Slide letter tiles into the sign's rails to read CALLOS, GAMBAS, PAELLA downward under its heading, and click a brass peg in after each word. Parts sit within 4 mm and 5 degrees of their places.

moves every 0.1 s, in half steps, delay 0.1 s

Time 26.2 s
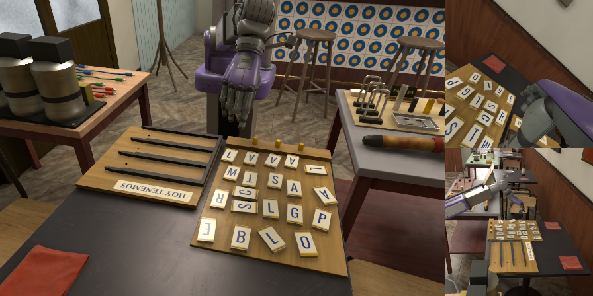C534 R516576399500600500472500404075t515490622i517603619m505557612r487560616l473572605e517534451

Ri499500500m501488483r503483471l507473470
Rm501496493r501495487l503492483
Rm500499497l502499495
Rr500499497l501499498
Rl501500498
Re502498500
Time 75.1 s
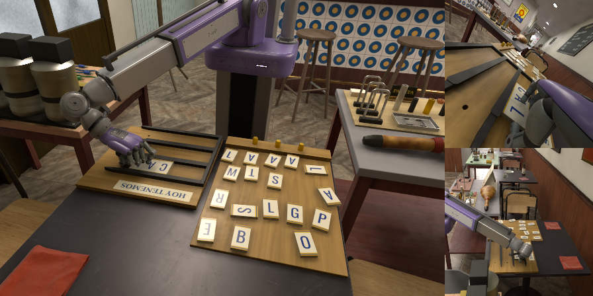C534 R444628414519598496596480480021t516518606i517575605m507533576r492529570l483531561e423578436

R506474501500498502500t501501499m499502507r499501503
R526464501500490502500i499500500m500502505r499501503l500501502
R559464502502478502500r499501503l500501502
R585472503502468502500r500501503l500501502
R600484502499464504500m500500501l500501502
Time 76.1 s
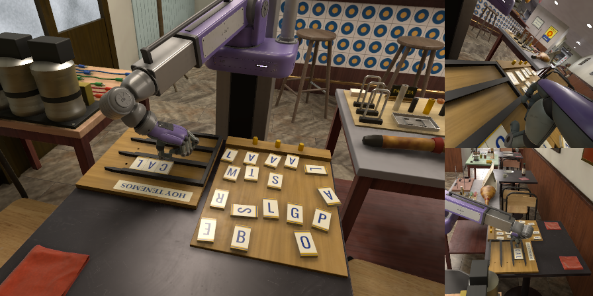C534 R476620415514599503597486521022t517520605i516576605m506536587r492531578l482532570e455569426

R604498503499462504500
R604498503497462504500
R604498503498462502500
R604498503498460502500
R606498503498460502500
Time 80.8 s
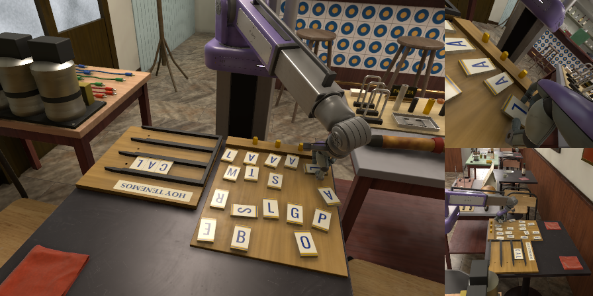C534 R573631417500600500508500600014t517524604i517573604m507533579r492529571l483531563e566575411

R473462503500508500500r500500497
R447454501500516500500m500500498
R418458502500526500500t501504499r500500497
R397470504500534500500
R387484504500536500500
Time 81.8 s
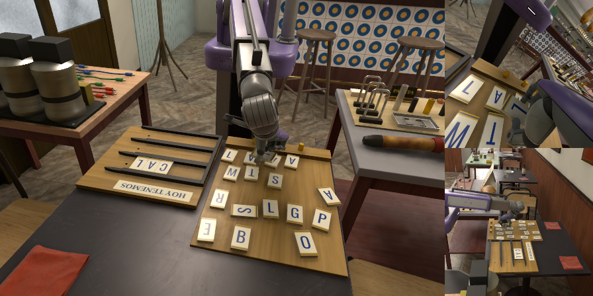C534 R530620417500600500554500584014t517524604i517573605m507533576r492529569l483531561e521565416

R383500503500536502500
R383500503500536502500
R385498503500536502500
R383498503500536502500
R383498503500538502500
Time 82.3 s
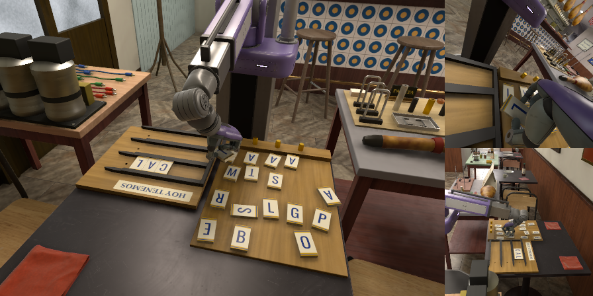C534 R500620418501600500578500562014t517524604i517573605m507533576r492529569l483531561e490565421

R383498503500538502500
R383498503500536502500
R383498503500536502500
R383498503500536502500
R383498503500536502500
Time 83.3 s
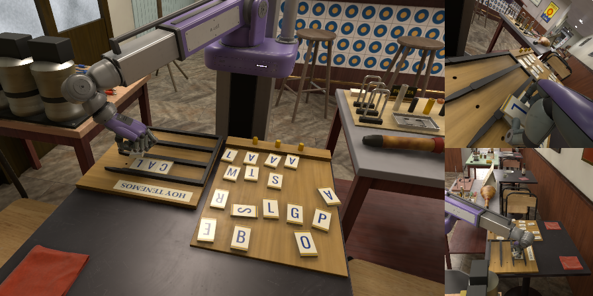C534 R440620419501600500600499499014t517524604i517573605m507533576r492529569l483531561e430566434

R404518503500530502500
R433524501500522502500
R463526501500512502500
R485516501500504502500
hold
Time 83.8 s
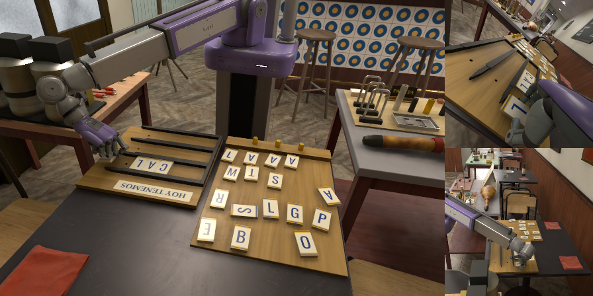C534 R421626420500600500598500479014t517524604i517573605m507533576r492529569l483531561e411570439

hold
hold
hold
hold
R504498501
hold
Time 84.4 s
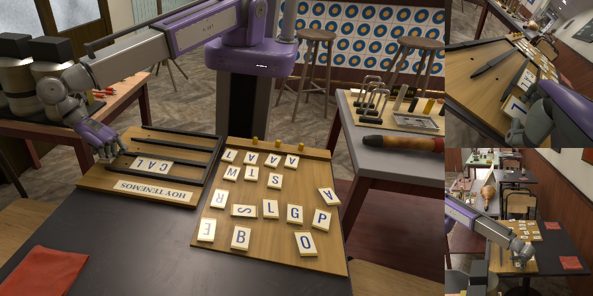C534 R421626420500600500598500479014t517524604i517573605m507533576r492529569l483531561e411570439

R502498500
hold
hold
R500508500500498500500
R498516500500496500500
R498518500
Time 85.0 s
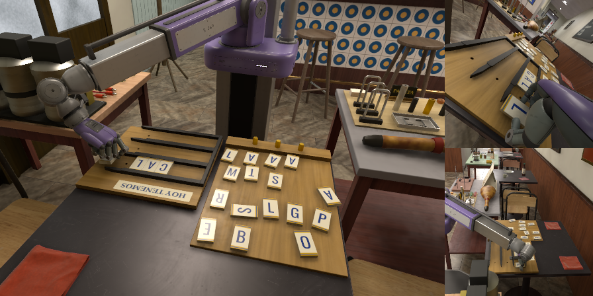C534 R421627420500600500598500480014t517524604i517573605m507533576r492529569l483531561e411571438

R500514500t500503499
R504506501t500501500i500499500r500500499l500500501
R506502499t500499500i500501500r500500501l500500501
R511500498t500499501r499500500l501500500
R517500497500500498500i500501500r500500499l501500500
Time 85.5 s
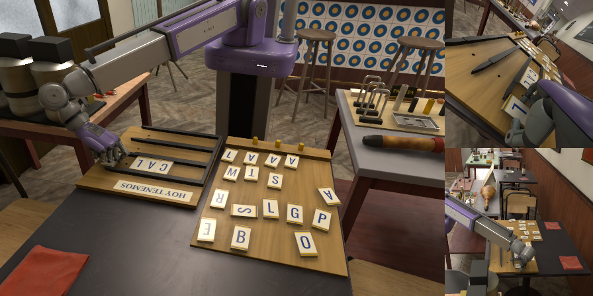C534 R422630419500600500598500481015t517524604i517574605m507533576r492529569l483531561e411574438

R521496498498500489500t500499501i500501500r500500499
R521492496496502479500t500498501i500503500
R521492496493504474500i500502500
R526492495495504476500
R546496493497502485500
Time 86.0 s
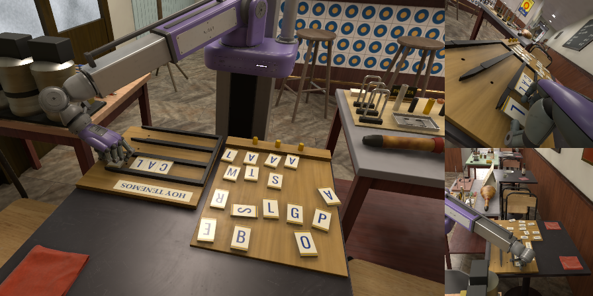C534 R428629418514599497597486479018t517521605i517576605m507533576r492529569l483531561e411576438

R566498487
R574498486
R564498488
R538498493
R515498497
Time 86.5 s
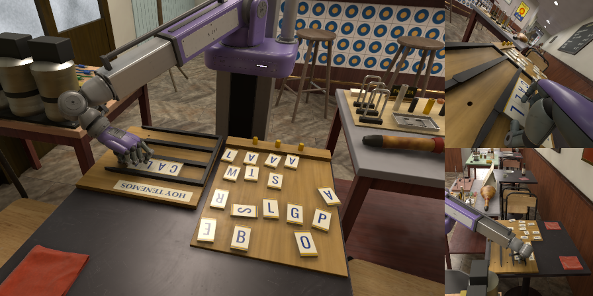C534 R443628415518598496596482479019t517521606i517576605m507533576r492529569l483531561e422577437

hold
Rt499500500
R500496502
R504482499
R514466493500498500500m500500501r499500500l500500501
R542462476t500499500m500501503r500501502l500500502
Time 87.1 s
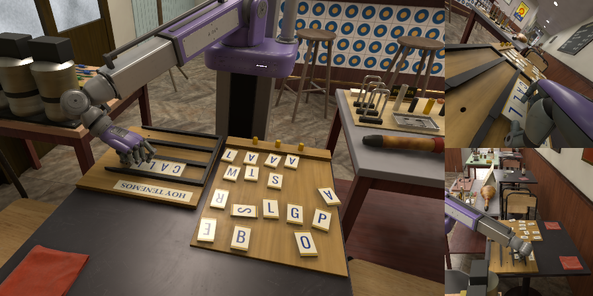C534 R445626414518598496596481479019t517521606i517576605m507533576r492529569l483531561e424576436

R570468459500496502500m500502507r499501503l499501504
R590480447501494504500m500502508r500500504l499501505
R600490441501492506500m500502507r499500505l500501505
R604496440501492504500r500501503l500501504
R604498440499494504500m500501503r500501503
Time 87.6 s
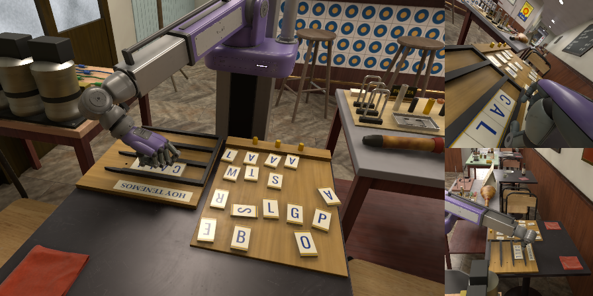C534 R465620402515599498598485484021t516520606i517576605m507535585r492530575l482531566e440570426

R602498439499494504500r500501502l500501502
R604498440499494504500l500501502
R602498439499494504500l500500503
R600498441499494504500l500500502
R602498439499494504500
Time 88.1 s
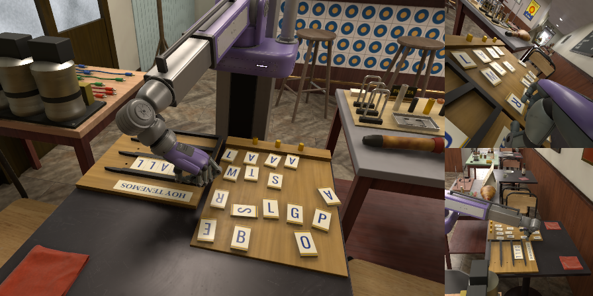C534 R491620386510599500599490490021t516520606i517576605m507536587r492531578l482532570e465568410

R602498441499494504500
R602498439499494504500
R602500441499494504500
R602500441497494504500
R600498441497494504500
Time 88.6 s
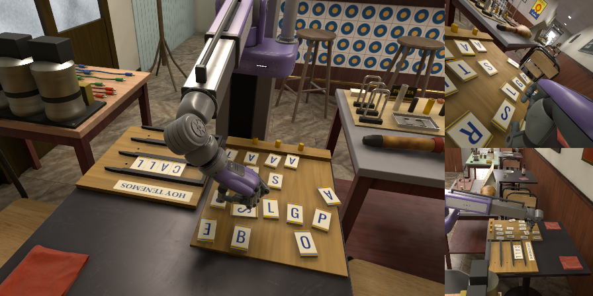C534 R518621370505600501600495496021t516520606i517576605m507536587r492531578l482532570e489567393

R600498439499494504500
R600502441499494504500
R593510445499494504500
R581520451497494504500
R558526467
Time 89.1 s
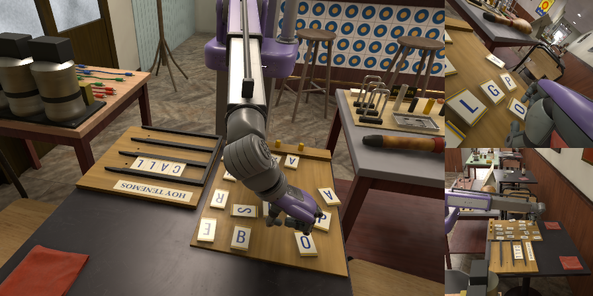C534 R543622354501600501600499501021t516520606i517576605m507536587r492531578l482532570e513567376

R532526482498498502500
R511516494
hold
hold
hold
hold
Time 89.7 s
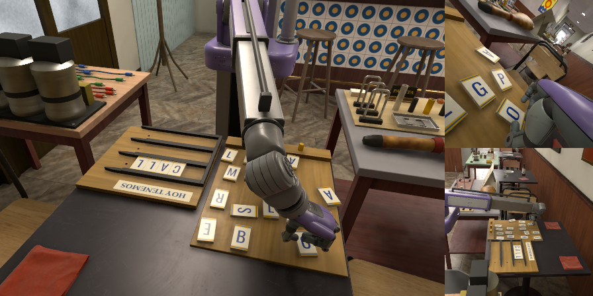C534 R550627350500600500600500503021t516520606i517576605m507536587r492531578l482532570e521572371

hold
R497498504
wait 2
R498496502
hold
R498500502
R500510502500500498500
R501520504
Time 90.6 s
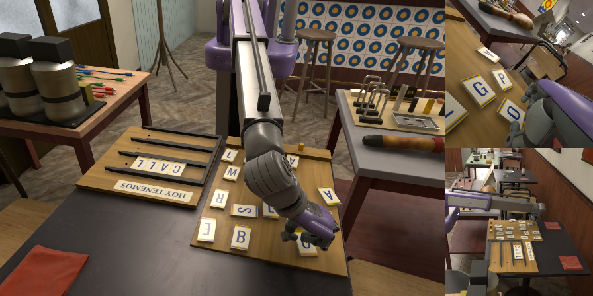C534 R549627351500600500600500503021t516520606i517576605m507536587r492531578l482532570e521572371

R501524504
R500520502
R500514502
R500510502t500501499i500498500
Rt500504499i500495500
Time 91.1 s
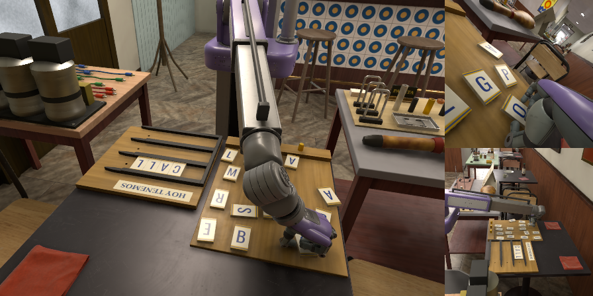C534 R549633351501600500600499503021t516520605i517576605m507536587r492531578l482532570e521577371

R500504502t501504499
R498502502t501504499
Rt501504499i501495500
Rt499500500i500499500
Rt500502499i501497499m500499497r500500497l501500498
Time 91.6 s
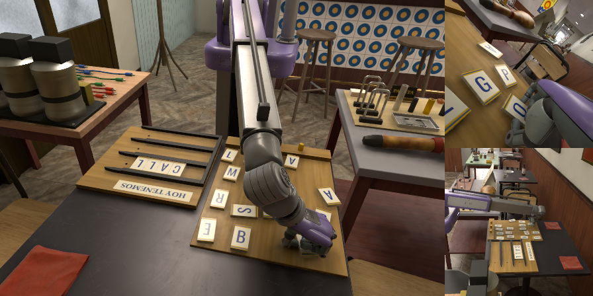C534 R550633351501600500600499503016t517524604i517573605m507536587r492531578l482532570e521577371

Rm500498496r500499496l501499496
Ri500496499m500498496r500499496l502499496
R497498504m500498496r500499496l501499496
R497492504m500498496r500499496l501500496
R498482502t500503500m500499496r500499496l501500497
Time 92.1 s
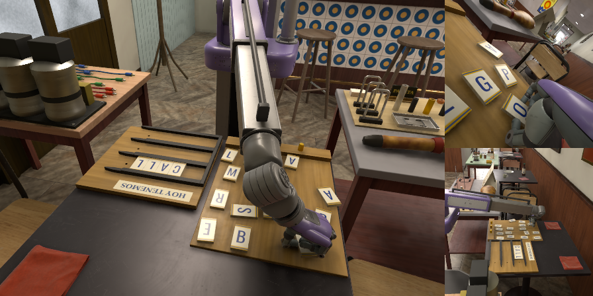C534 R550633351501600500600499503015t517523604i517573604m507534582r492530574l483531566e521577371

R498474502m500499497r500499496l501500497
R495468505500504500500
R482460511500514500500t500503499m500500498r500500497
R468456518500524500500
R454462525500532500500
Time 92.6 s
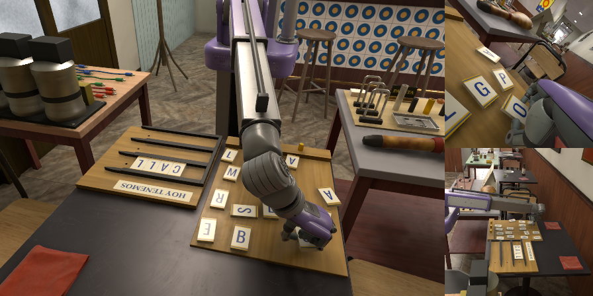C534 R548627351500600500600500499014t517523605i517572605m507532578r492529570l483531561e519572373

R449472530500538500500m500501498r500500498
R447482532500540500500
R447488532500540500500
R445494532500540500500
R445496532500540500500
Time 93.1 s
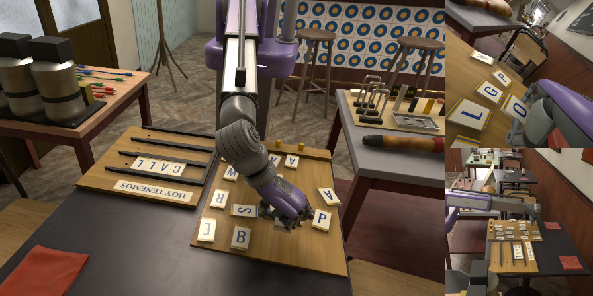C534 R535621359501600500594499466014t517524604i517572605m507533575r492529569l483531561e509566389

R445496532500542502500
R447498532500542502500
R447498530500540500500
R445498530500540500500
R445498532500540502500
